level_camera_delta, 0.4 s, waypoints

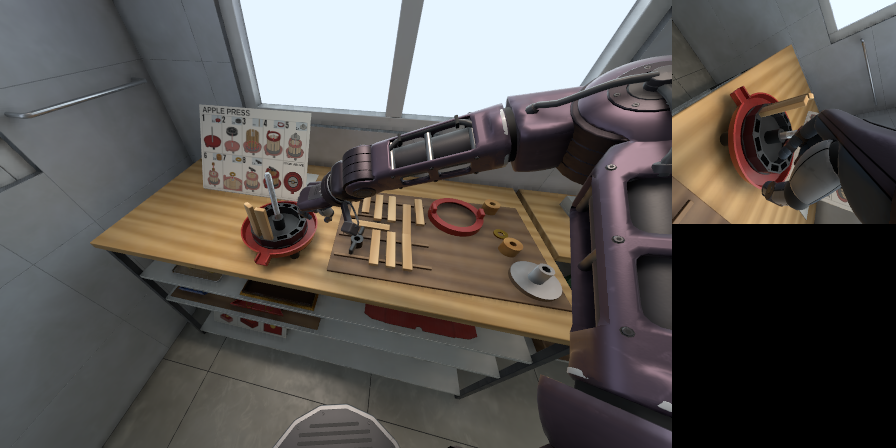R -42 350 374, 8 92 38, -98 -1 21, 17, tips 12 19 104, 13 60 105, 5 37 62, -9 34 54, -19 34 48. Base. Camera 525, 0 70 71, 100 0 0

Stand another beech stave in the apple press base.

R639556480516499496499t500501500i500499500m500500500r500500501l501499502 B500500500
